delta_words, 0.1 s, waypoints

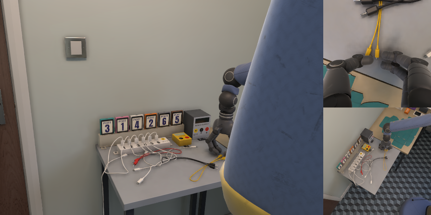R 299 590 1134, 0 100 -1, -74 1 68, 17, tips 0 -20 158, 15 20 160, -15 20 160. Base. Camera 602, 1 31 95, 100 -4 0

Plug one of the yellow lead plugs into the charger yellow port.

R left 1 down 9 near 2 cw 1 open 1t500499501i500500500m500500500 B500500500
